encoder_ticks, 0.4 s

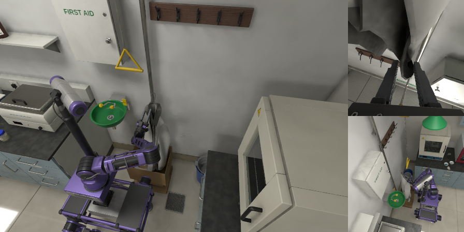R joints -15 79 56 124 -55 -94 -49, 210 521 1087, 19 76 62, -97 25 -1, 31. Torso joints 109. Camera 597 -403 2047, -14 68 -72, 98 20 0
1873,2944,2684,3464,1417,983,1495,31,109

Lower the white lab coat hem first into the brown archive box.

1871,2947,2684,3461,1417,982,1495,22,110
